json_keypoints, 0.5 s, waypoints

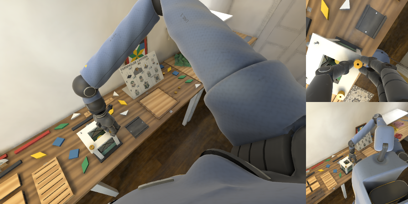R 553 56 207, 0 0 -100, -70 -72 0, 13, tips 0 -19 176, 15 18 178, -15 16 177. Base. Camera 129 -33 902, 58 -26 -77, -40 -91 0
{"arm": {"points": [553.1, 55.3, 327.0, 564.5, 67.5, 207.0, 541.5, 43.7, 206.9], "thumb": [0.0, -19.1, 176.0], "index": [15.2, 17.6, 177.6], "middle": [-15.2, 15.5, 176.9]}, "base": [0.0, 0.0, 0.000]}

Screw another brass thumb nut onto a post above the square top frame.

{"arm": {"points": [553.8, 52.0, 326.9, 563.4, 49.7, 206.9, 543.7, 53.3, 206.9], "thumb": [0.0, -2.5, 169.4], "index": [15.2, 6.2, 173.1], "middle": [-15.2, 7.9, 174.0]}, "base": [0.0, -0.1, -0.001]}
